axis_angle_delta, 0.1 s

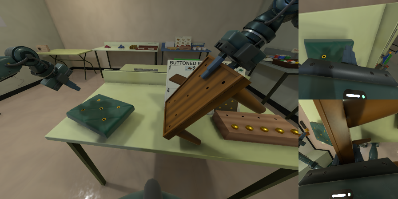R 434 -189 1073, 7 50 -86, -12 -85 -51, 29. L 569 392 954, 48 -23 -84, 76 -36 54, 0. Base. Camera 118 2 1203, 82 2 -57, 3 -100 0

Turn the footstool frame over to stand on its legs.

right position: 0.1 -0.3 0.0; rotation: 0.98 -0.15 -0.09 11.2; gripper: 0.1
left position: -0.1 0.0 0.0
base: 0.0 0.0 0.0
